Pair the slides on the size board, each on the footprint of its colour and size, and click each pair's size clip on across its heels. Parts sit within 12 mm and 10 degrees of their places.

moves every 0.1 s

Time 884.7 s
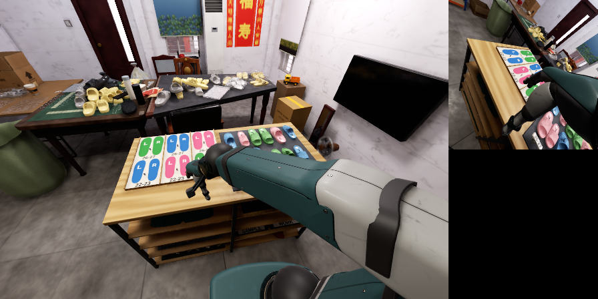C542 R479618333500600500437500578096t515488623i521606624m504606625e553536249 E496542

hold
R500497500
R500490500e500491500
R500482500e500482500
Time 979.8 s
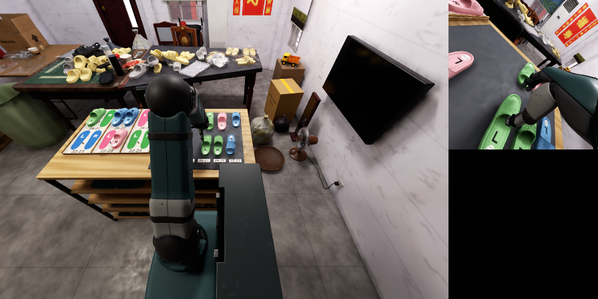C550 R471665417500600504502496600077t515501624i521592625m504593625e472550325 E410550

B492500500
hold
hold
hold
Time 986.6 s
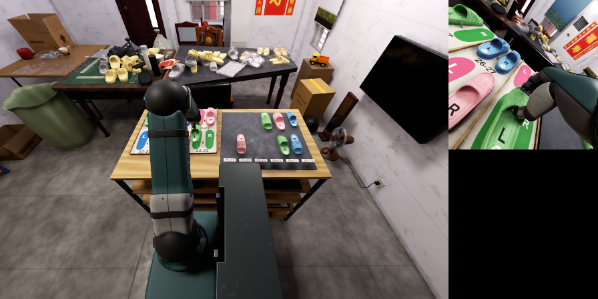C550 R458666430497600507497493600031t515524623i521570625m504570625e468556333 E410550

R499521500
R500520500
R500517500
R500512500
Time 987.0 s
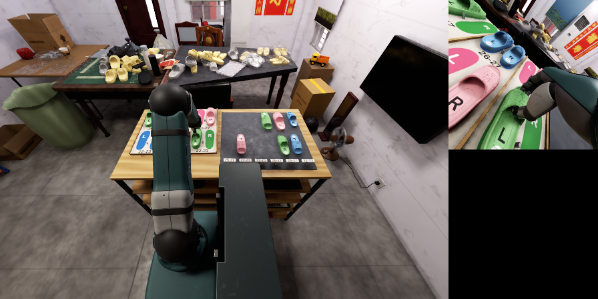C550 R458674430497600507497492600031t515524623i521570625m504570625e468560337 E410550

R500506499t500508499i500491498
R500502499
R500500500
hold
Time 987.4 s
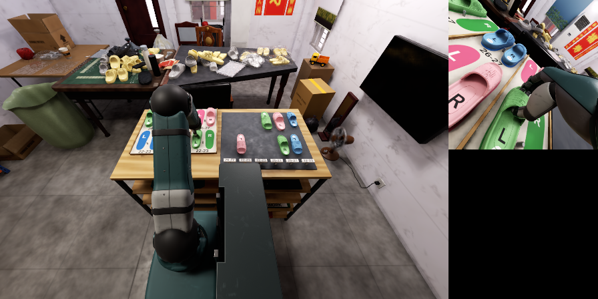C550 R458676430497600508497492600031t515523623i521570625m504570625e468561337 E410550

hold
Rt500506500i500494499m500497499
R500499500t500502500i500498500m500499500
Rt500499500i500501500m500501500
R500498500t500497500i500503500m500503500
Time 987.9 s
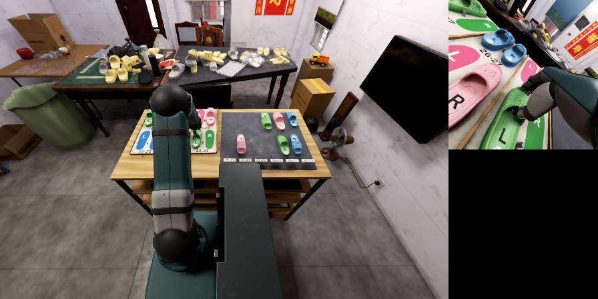C550 R458676430497600508497492600033t515523624i521571626m504571626e468561337 E410550

Rt500495500i500505500m500505500
R500498500t500481500i500518499m500519499
R500494500t501475500i500520500m500520500
R501487500t501484500i500515499
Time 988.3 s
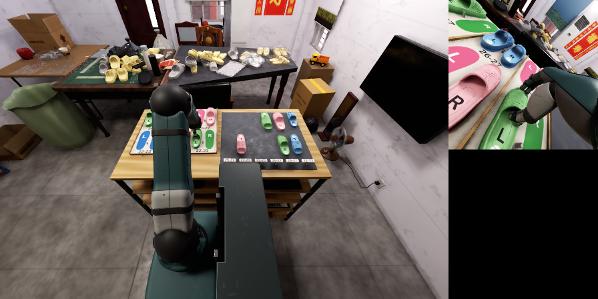C550 R458674430497600508497492600065t515507624i521587626m504587626e468561337 E410550

R502479502t501494500i500506500m500506500
R503474508499500500500i500501500
R509477521498501499500t500501500
R515484534497502499500
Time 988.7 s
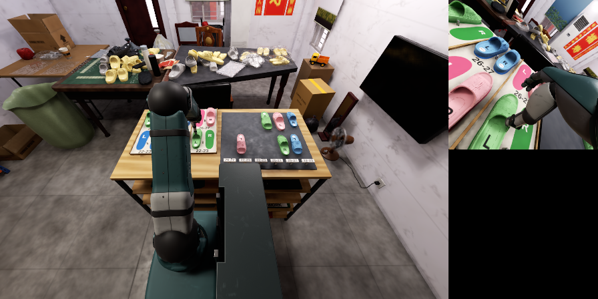C550 R460665435498600506498494600077t515500624i521593625m504593626e469558335 E410550

R521492544497502499500
R524497548497502499500
R523500544497502499500
R521500537498502499500
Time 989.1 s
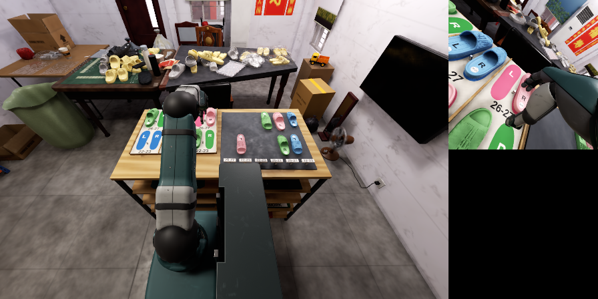C550 R469663453500600501501499600077t515501624i521593625m504593626e472571345 E410550

R514500523
R508500511
hold
R501499501500500500500
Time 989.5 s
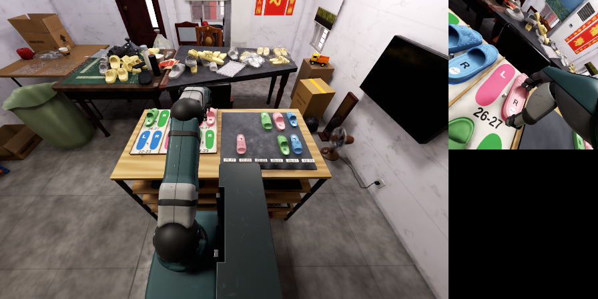C550 R473663460500600500502500600077t515501624i521593625m504593626e474578349 E410550

hold
hold
hold
B495500500
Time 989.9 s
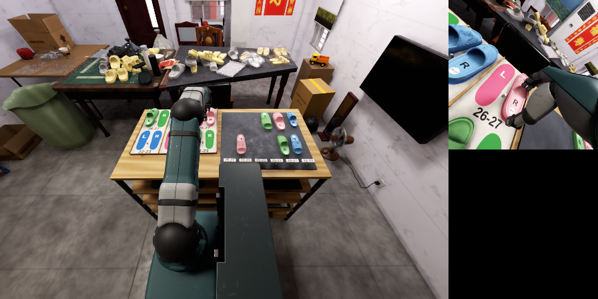C550 R473663460500600500502500600077t515501624i521593625m504593626e474578349 E410550

B486500500
B476500500
B466500501
B458500501
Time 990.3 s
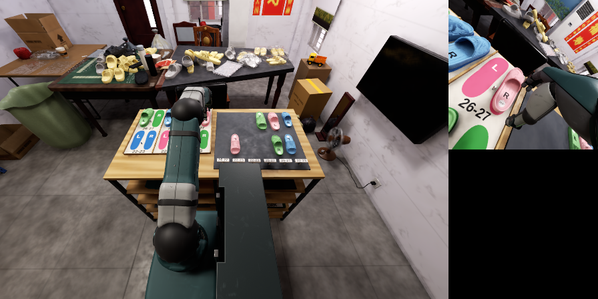C550 R473663460501600500502500600077t515501624i521593625m504593626e472578349 E410550

B450500501
B444500501
B438500502
B434500502
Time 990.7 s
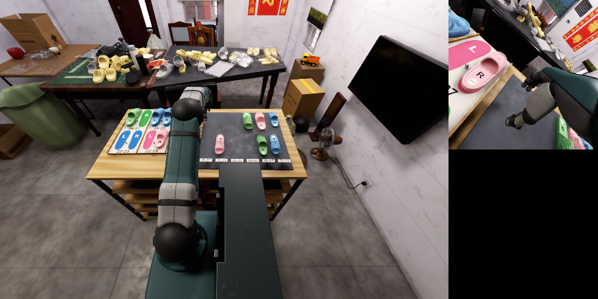C550 R473663460500600500502500600077t515501624i521593625m504593626e470578349 E410550

B432500501
B431500501
B431500501
B433500502
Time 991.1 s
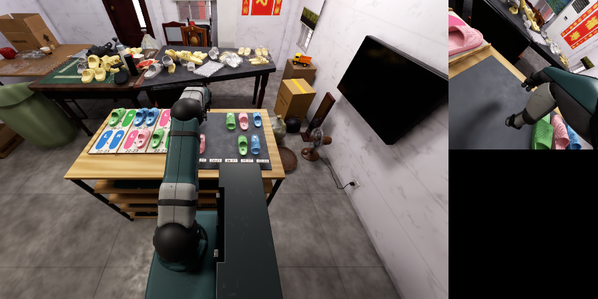C550 R473663460500600500502500600077t515501624i521593625m504593626e470578349 E410550

B436500502
B441500501
B447500501
B455500501
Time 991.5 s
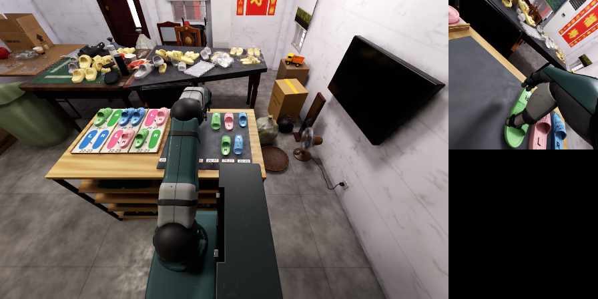C550 R472663460500600500502500600077t515501624i521593625m504593626e471578349 E410550

B463500501
B472500500
B481500500
hold
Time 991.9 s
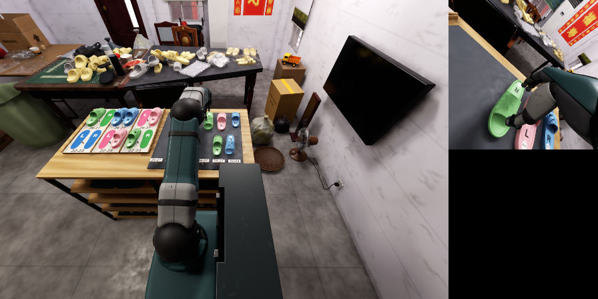C550 R472663460500600500502500600077t515501624i521593625m504593626e472578349 E410550

hold
hold
hold
hold
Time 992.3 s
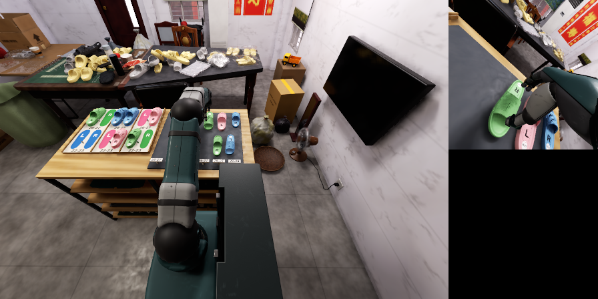C550 R473663460500600500502500600077t515501624i521593625m504593626e473578349 E410550

hold
hold
R501503499
R503507499
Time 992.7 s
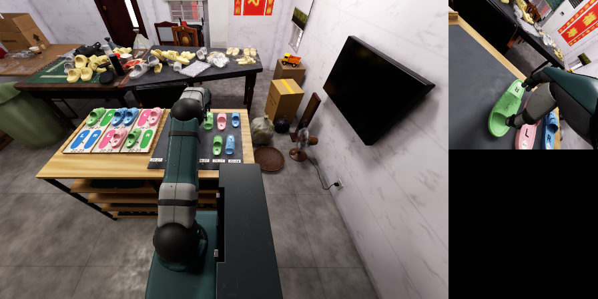C550 R473664460500600500502500600077t515501624i521593625m504593626e474578349 E410550

R503514498
R503520498
R502522499500500500500
R501522500
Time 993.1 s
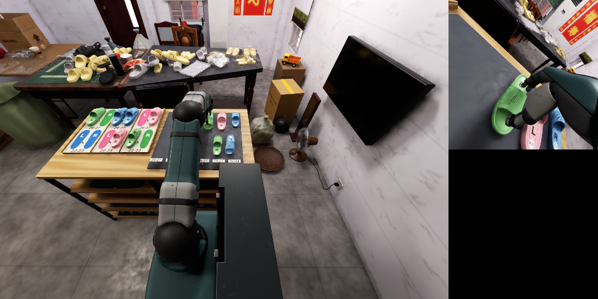C550 R474672459501600500502500600077t515501624i521593625m504593626e474581350 E410550

R500518500
R500512500
R500506500
hold
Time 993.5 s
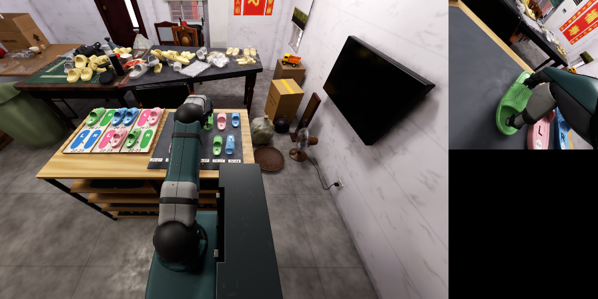C550 R474677459501600500502500600077t515501624i521593625m504593626e474584352 E410550

hold
hold
R500500500t500514500i500488500m500488500
R500501500
Rt500513500i500489500m500488500
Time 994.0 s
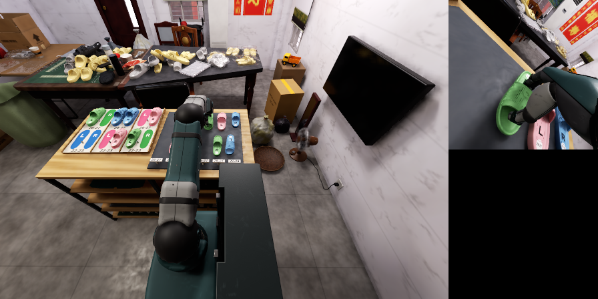C550 R474677459501600500502500600055t515512624i521582626m504583626e474584352 E410550

Rt500511500i500488500m500488500
Rt500510500i500488500m500488500
Rt500508500i500494500m500494500
R500497500t500499500i500499500m500500499
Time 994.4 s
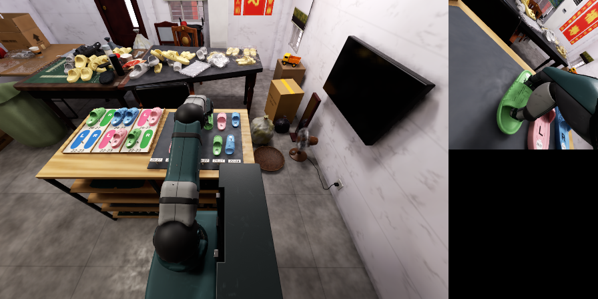C550 R474677459501600500502500600041t515517625i521575626m504572626e474584352 E410550

R500494499t501504499i500497499m500501499
R500484492t501509499i500493499m500498499
R499474483t501512498i500492498m500497499
R499466466
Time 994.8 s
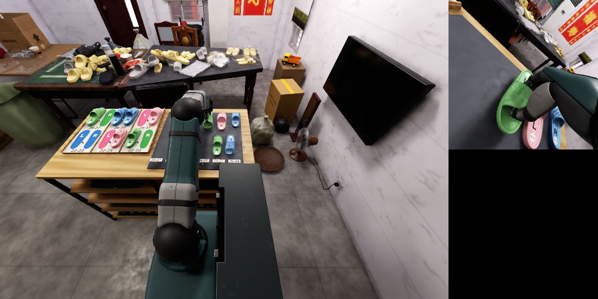C550 R474669454501600500502500600039t515518624i521573625m504572625e474577348 E410550

R498465450499500500500t501513498i499492499m500496500
R497470438498500500500
R497480432
R497492434498500500500
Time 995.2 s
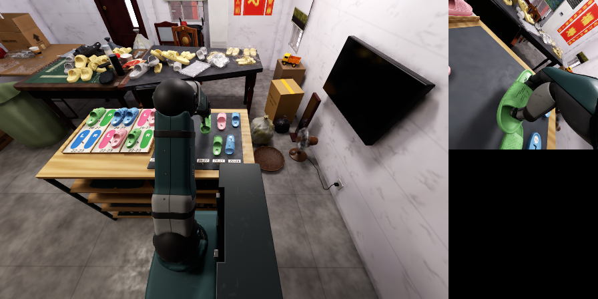C550 R473658428501600499502501600038t515518624i521573625m504569625e473554331 E410550

R498501441
R498507457498500500500
R499508474
R499506488498500500500
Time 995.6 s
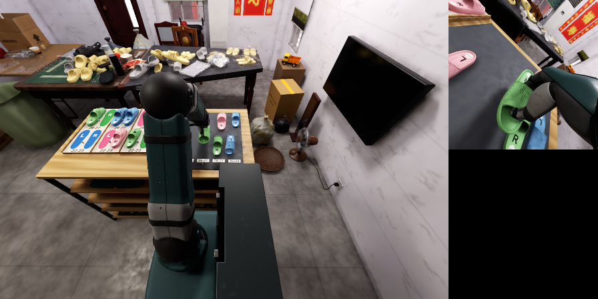C550 R472660412501600498502502600038t515518624i521572625m504569625e473546320 E410550

hold
hold
hold
R499503500499501501500
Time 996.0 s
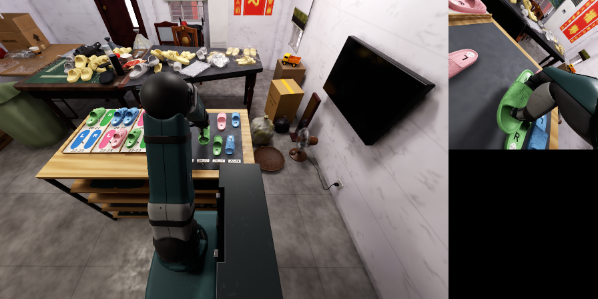C550 R472661411500600497502503600038t515518624i521572625m504569625e473546320 E410550

R498507500
R497513500499501501500
R497518499499501501500
R498521499500501501500
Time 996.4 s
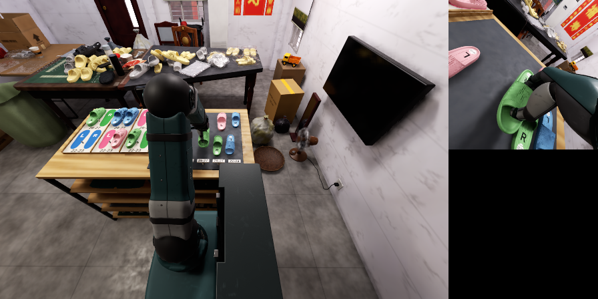C550 R471667411499600495504505600038t515518624i521572625m504569625e473548324 E410550

R499522500
R500521500
R500518500
R500513500
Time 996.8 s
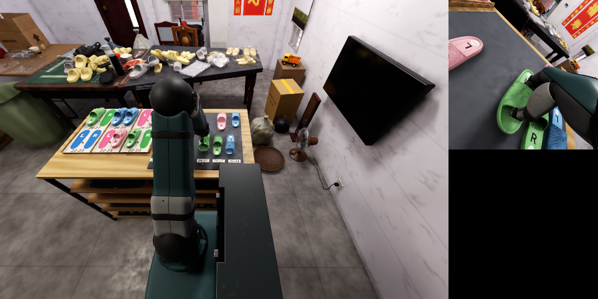C550 R471676411498600495504505600038t515518624i521572625m504569625e473553329 E410550

R500508500
hold
hold
hold
Rt501506500i500496500m500499500
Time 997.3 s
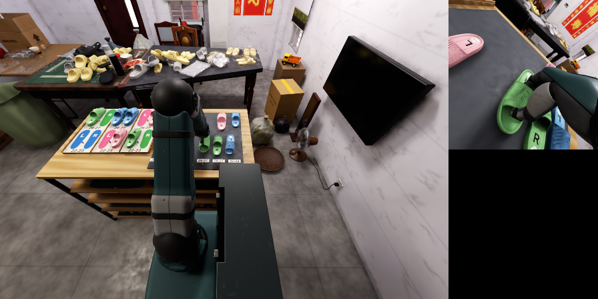C550 R471677411498600496504505600038t515518624i521572625m504569625e473554330 E410550

R500499500t500501500i500499500m500500501
Rt500498500i500502500m500502500
R500498500t500497500i500504500m500505500
Rt500491500i500511500m500515500
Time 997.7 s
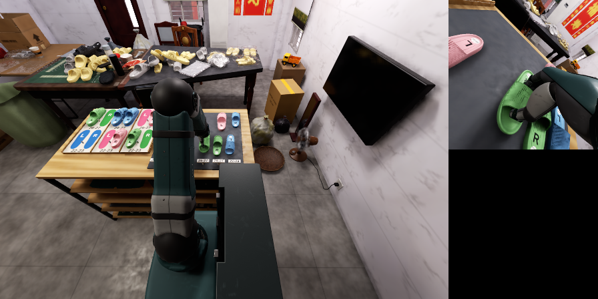C550 R471677411498600496504504600043t515515625i521575625m504571625e473554330 E410550

R500498500t501481499i500521499m500521500
R500493500t500486500i500515500
R500486500499499499500t500493500
R500476499497495497500
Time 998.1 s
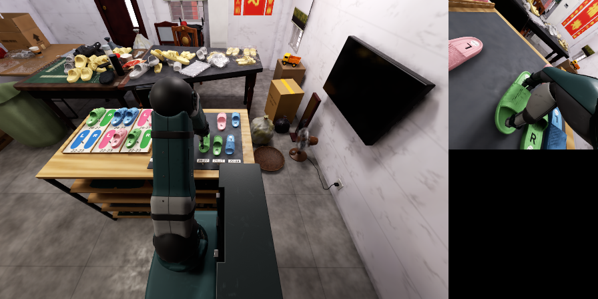C550 R471674411499600495504505600077t515500625i521593625m504591625e473552328 E410550

R500468498495490494500t500502500i500499500
R500466496492483490500
R501470495488477488500
R502481494484469485500
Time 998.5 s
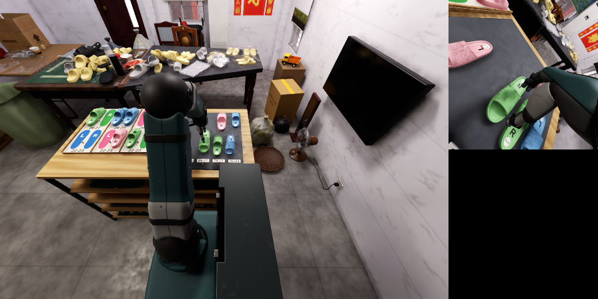C550 R472660409514598485482517597075t515502625i521592625m504592625e472547322 E410550

R502491494482461484500
R502498495480454485500
R503501495478450487500
R503502497477448491500
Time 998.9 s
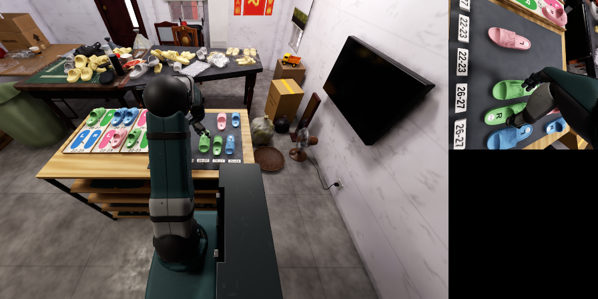C550 R474657407548585480436550559075t515502625i521592625m504592625e471552328 E410550

R501501498477447495500
R499501500477446499500
R498500502477446503500
R496500505477447508500
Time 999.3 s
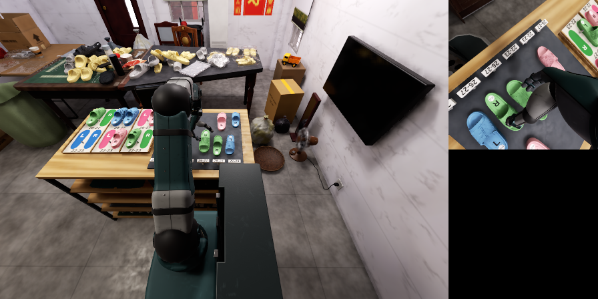C550 R475657407560580497421558479075t515502625i521592625m504592625e469562338 E410550

R493499506476448512500
R490499506476450515500
R488499505477453519500
R487500505479459520500
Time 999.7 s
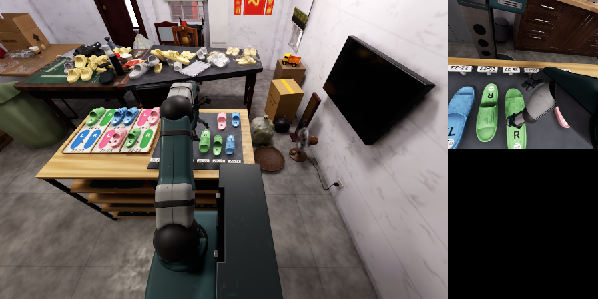C550 R470657410539592506454525415075t515502625i521592625m504592625e466577348 E410550

R487501505482466519500
R489508506487474516500
R491514507492481513500
R493515507497487509500
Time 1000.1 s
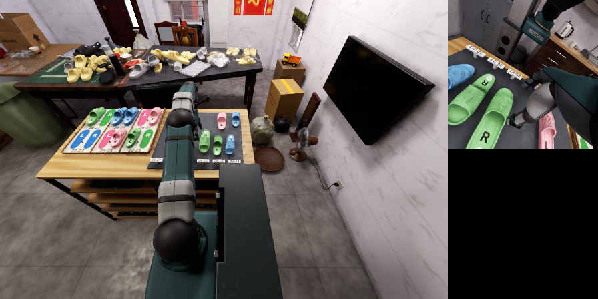C550 R465660412514599497490498400075t515502625i521592625m504592625e464595355 E410550

R495512506500493505500
R498507503
hold
hold
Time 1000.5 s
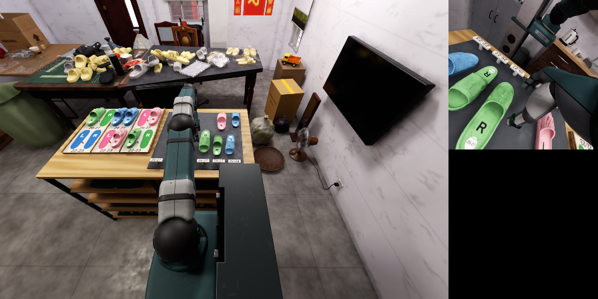C550 R463664414510599498497498400075t515502625i521592625m504592625e464599356 E410550

hold
B496500500
B486500500
B478500500
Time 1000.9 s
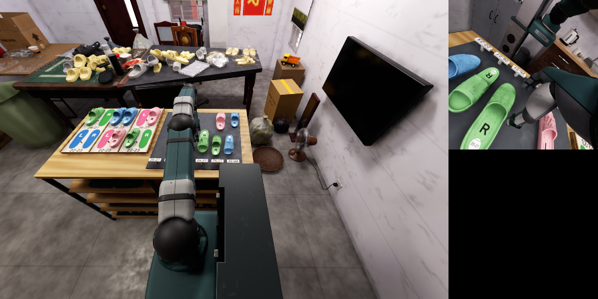C550 R464664414510599498496498400075t515502625i521592625m504592625e463599356 E410550

B478500500
hold
hold
R497500500
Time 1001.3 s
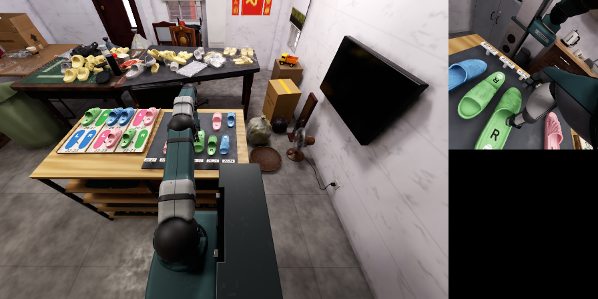C550 R464664414510599498496498400075t515502625i521592625m504592625e464599356 E410550

hold
hold
hold
hold
